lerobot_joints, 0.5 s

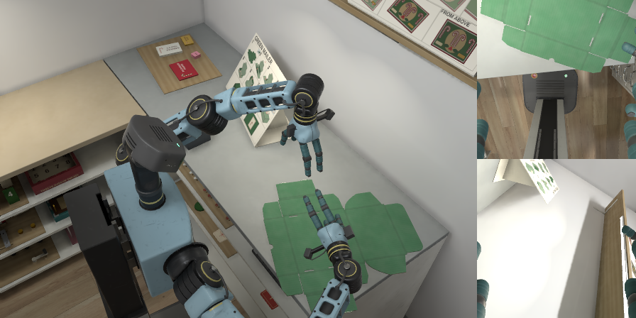R joints 44 80 -43 113 -18 43 70, 479 -169 332, 31 95 -8, -46 23 86, 112, tips 19 -66 131, 19 66 131, -19 66 131, -19 -66 131. L joints 127 -14 -92 29 -61 115 -41, 473 -47 446, 0 0 -100, 0 -100 0, 112, tips 19 66 131, 19 -66 131, -19 -66 131, -19 66 131. Torso joints 680. Base. Camera -68 -778 1394, 29 61 -73, 89 -45 -2
{"right_j1.pos": 43.6, "right_j2.pos": 80.1, "right_j3.pos": -42.9, "right_j4.pos": 113.4, "right_j5.pos": -17.6, "right_j6.pos": 42.7, "right_j7.pos": 70.3, "right_grip.pos": 100, "right_thumb_x.pos": 18.6, "right_thumb_y.pos": -66.1, "right_thumb_z.pos": 131.1, "right_index_x.pos": 18.6, "right_index_y.pos": 65.9, "right_index_z.pos": 131.1, "right_middle_x.pos": -18.6, "right_middle_y.pos": 65.9, "right_middle_z.pos": 131.1, "right_ring_x.pos": -18.6, "right_ring_y.pos": -66.0, "right_ring_z.pos": 131.1, "left_j1.pos": 127.3, "left_j2.pos": -14.0, "left_j3.pos": -91.5, "left_j4.pos": 29.3, "left_j5.pos": -61.4, "left_j6.pos": 115.4, "left_j7.pos": -40.6, "left_grip.pos": 100, "left_thumb_x.pos": 18.6, "left_thumb_y.pos": 66.1, "left_thumb_z.pos": 131.0, "left_index_x.pos": 18.6, "left_index_y.pos": -66.1, "left_index_z.pos": 131.0, "left_middle_x.pos": -18.6, "left_middle_y.pos": -66.1, "left_middle_z.pos": 131.0, "left_ring_x.pos": -18.6, "left_ring_y.pos": 66.1, "left_ring_z.pos": 131.0, "t1.pos": 680.0, "forward.pos": 0.0, "left.pos": 0.0, "turn_left.pos": 0.0}

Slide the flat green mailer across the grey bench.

{"right_j1.pos": 57.7, "right_j2.pos": 67.1, "right_j3.pos": -55.1, "right_j4.pos": 110.6, "right_j5.pos": -73.0, "right_j6.pos": 74.4, "right_j7.pos": 108.8, "right_grip.pos": 100, "right_thumb_x.pos": 18.6, "right_thumb_y.pos": -65.8, "right_thumb_z.pos": 131.2, "right_index_x.pos": 18.6, "right_index_y.pos": 65.7, "right_index_z.pos": 131.2, "right_middle_x.pos": -18.6, "right_middle_y.pos": 65.7, "right_middle_z.pos": 131.2, "right_ring_x.pos": -18.6, "right_ring_y.pos": -65.7, "right_ring_z.pos": 131.2, "left_j1.pos": 127.3, "left_j2.pos": -13.9, "left_j3.pos": -91.5, "left_j4.pos": 29.5, "left_j5.pos": -61.3, "left_j6.pos": 115.4, "left_j7.pos": -40.5, "left_grip.pos": 100, "left_thumb_x.pos": 18.6, "left_thumb_y.pos": 66.1, "left_thumb_z.pos": 131.0, "left_index_x.pos": 18.6, "left_index_y.pos": -66.1, "left_index_z.pos": 131.0, "left_middle_x.pos": -18.6, "left_middle_y.pos": -66.1, "left_middle_z.pos": 131.0, "left_ring_x.pos": -18.6, "left_ring_y.pos": 66.1, "left_ring_z.pos": 131.0, "t1.pos": 680.3, "forward.pos": 0.0, "left.pos": 0.0, "turn_left.pos": 0.0}
